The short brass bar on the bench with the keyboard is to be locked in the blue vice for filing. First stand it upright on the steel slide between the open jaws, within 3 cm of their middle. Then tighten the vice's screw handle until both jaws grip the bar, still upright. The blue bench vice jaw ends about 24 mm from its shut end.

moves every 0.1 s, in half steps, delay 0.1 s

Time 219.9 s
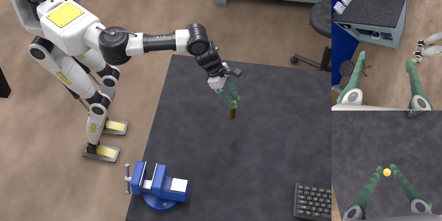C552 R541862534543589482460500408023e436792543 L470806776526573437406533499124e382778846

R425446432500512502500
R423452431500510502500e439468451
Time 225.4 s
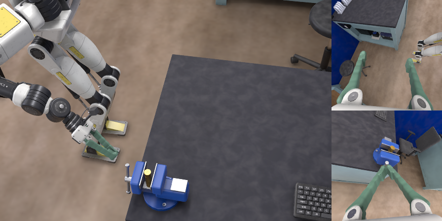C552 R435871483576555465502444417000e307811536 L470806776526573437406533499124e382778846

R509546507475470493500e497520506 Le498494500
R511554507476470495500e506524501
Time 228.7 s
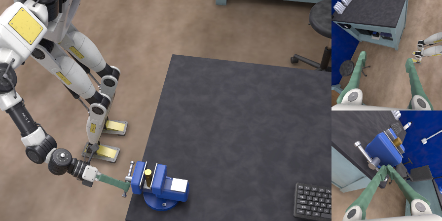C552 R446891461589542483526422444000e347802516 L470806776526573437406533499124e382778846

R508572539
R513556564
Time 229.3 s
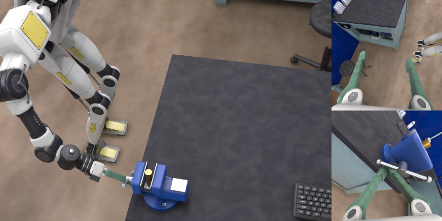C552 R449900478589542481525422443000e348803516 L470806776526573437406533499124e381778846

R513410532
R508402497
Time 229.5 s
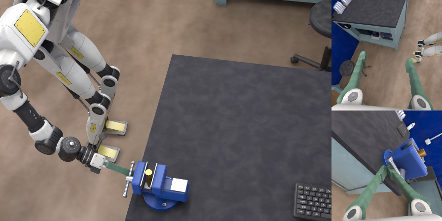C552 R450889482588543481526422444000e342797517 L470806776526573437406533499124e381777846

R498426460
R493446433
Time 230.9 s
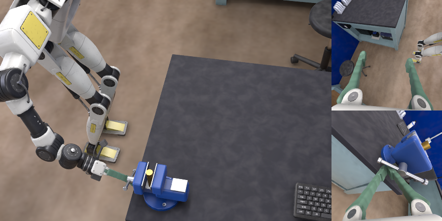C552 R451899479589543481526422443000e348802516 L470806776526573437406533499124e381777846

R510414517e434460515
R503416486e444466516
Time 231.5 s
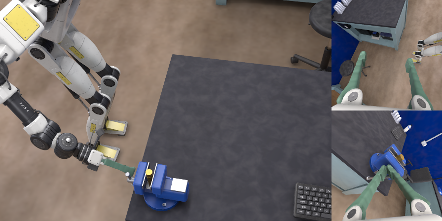C552 R451881470589542482526422444000e338795519 L470806776526573437406533499124e381777846

R483552432
R487572450
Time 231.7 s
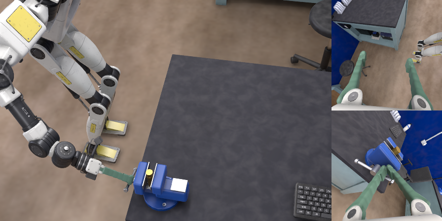C552 R449885463589542483526421444000e344798517 L470806777526573437406533499124e381777846

R492576481
R500566504
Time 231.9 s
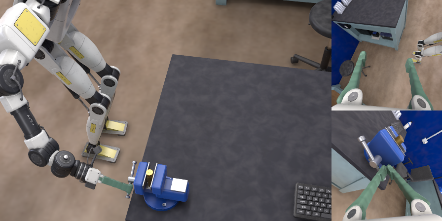C552 R449892460589542482526421444000e350803516 L470806776526573437406533499124e381777846

R502550518
R504536523
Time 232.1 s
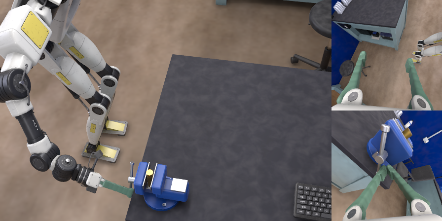C552 R449897461589542482526421444000e354806515 L470806776526573437406533499124e381777846

R502522516
hold
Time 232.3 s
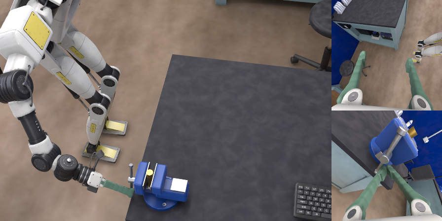C552 R449899462589542481525421444000e355807515 L470806776526573437406533499124e381777846

hold
hold
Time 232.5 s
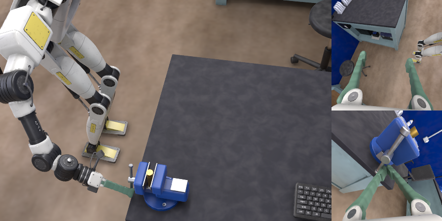C552 R449899462589542481525421444000e355807515 L470806776526573437406533499124e381777846

R496500504
R488492499
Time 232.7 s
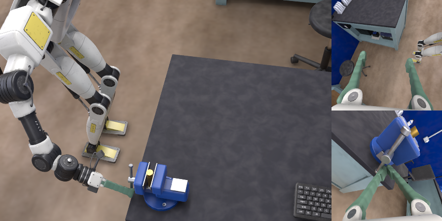C552 R449899462589542481526421444000e354806515 L470806776526573437406533499124e381777846

R466490500
R443490504500500500540
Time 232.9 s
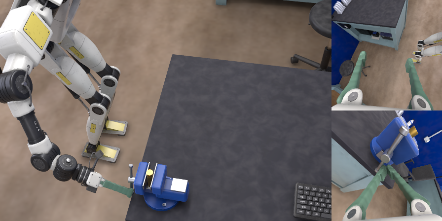C552 R446898462589542482526421444000e352805515 L470806776526573437406533499124e381777846

R423494510500500500540
R418498515500500500540
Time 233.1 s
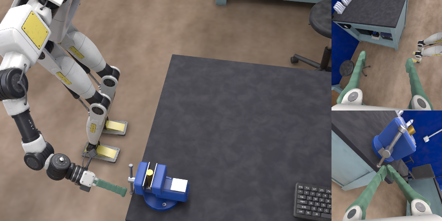C552 R436897464589543481526421444016e349803516 L470806776526573437406533499124e381777846

R420500516500500500540
R430502515500498498540
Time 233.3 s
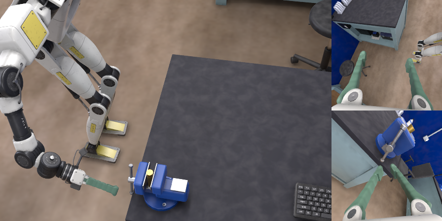C552 R429897465588543481526421444037e345801517 L470806776526573437406533499124e381777846

R446500512500498498540
R463500508500500500540
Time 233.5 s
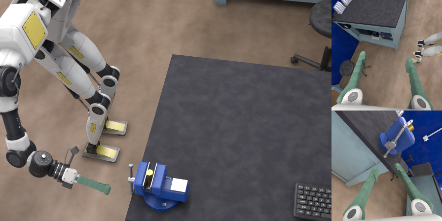C552 R422897467589542482526421444073e345800517 L470806776526573437406533499124e381777846

R479500504500500500540
R494500501500500500540
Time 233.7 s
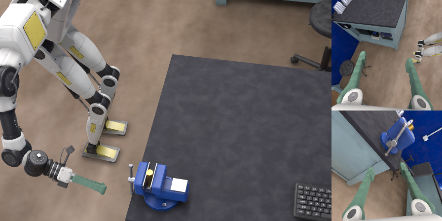C552 R420897467589542482526421444102e344800517 L470806776526573437406533499124e381777846

R500502500500500500530
hold
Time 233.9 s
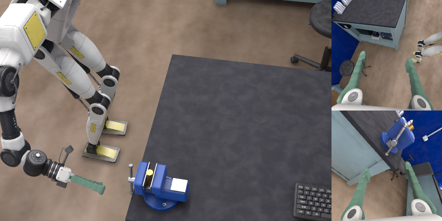C552 R420897467589542481526421444123e344800517 L470806776526573437406533499124e381777846

hold
hold
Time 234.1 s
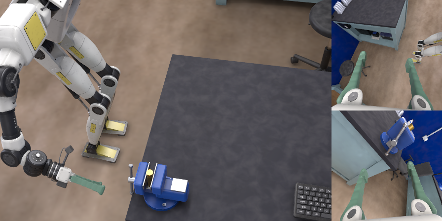C552 R420897467589542482526421444124e344800517 L470806776526573437406533499124e381777846

hold
hold
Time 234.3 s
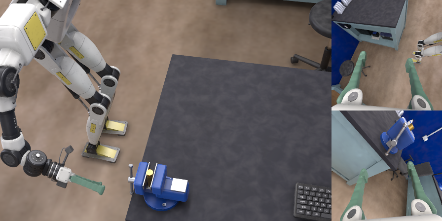C552 R420897467589542482526421444124e344800517 L470806776526573437406533499124e381777846

hold
hold
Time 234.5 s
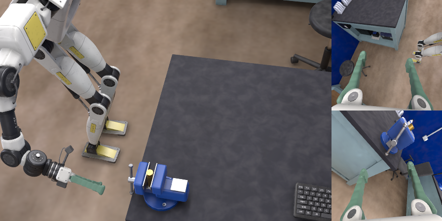C552 R420897467589542482526421444124e344800517 L470806776526573437406533499124e381777846

hold
hold
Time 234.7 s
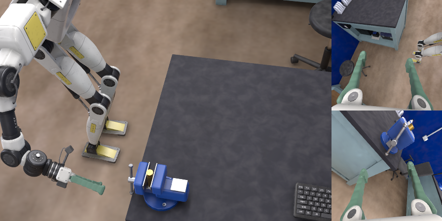C552 R420897467589542482526421444124e344800517 L470806776526573437406533499124e381777846

done
